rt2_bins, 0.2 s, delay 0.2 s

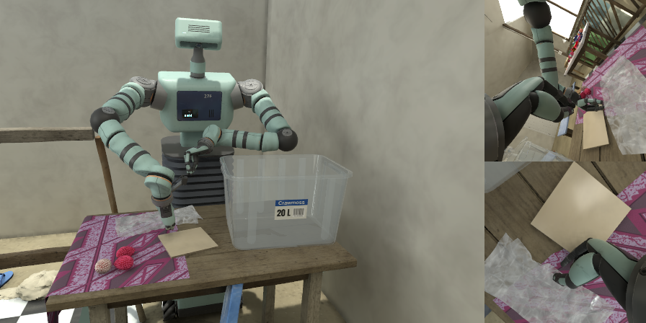R 478 -155 638, -82 2 -57, 57 10 -82, 9, tips 13 24 104, 13 54 105, 5 36 62. L 381 -70 779, 51 -17 -84, -47 76 -44, 0, tips 12 -36 103, 19 -41 105, 3 -41 105. Camera 1529 -192 1109, -93 26 -24, 26 97 2

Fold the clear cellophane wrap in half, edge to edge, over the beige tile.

0 127 133 129 129 128 124 227 128 128 128 128 128 128 128 128 128 128 128 128 128 128 128 255 128 128 128 128 128 128 128 128 128
